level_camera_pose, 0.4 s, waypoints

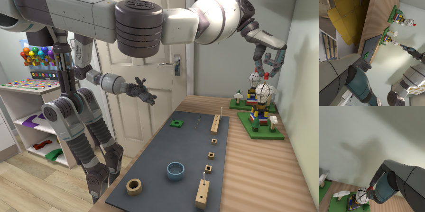R 416 170 655, 3 100 -3, 74 -4 -67, 5, tips 22 40 153, 24 74 155, 9 56 78. L -96 269 869, 10 -62 -77, -60 -66 45, 119, tips 21 14 152, 30 -130 154, 6 -130 154. Base. Camera 415, -3 40 92, 100 7 0
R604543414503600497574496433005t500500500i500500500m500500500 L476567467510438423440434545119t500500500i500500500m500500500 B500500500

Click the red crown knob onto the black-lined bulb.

R604543414503600497574496433000t500506498i501495498
